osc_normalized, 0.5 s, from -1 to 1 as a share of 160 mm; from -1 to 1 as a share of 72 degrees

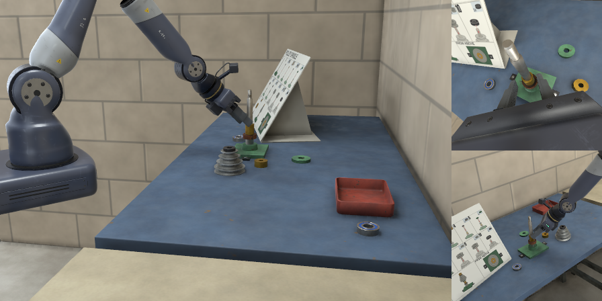R 603 -72 99, 71 -9 -70, -12 -99 1, 42. Base. Camera -176 -1168 382, 53 81 -27, 84 -55 -1

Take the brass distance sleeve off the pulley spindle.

[0.092, -0.018, -0.095, 0.000, 0.000, 0.000, 0.24, 0.000, 0.000, 0.000]
